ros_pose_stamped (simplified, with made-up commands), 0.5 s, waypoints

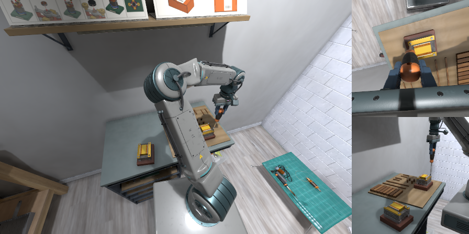R 434 -194 269, 0 -1 -100, 3 100 -1, 31. Base. Camera 2 137 749, 67 -11 -73, -17 -99 0
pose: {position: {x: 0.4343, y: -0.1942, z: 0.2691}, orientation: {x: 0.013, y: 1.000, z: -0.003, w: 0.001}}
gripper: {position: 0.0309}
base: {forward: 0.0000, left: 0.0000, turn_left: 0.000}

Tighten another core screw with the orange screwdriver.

pose: {position: {x: 0.4343, y: -0.1942, z: 0.2711}, orientation: {x: -0.224, y: 0.974, z: -0.007, w: -0.001}}
gripper: {position: 0.0214}
base: {forward: -0.0003, left: 0.0000, turn_left: -0.001}
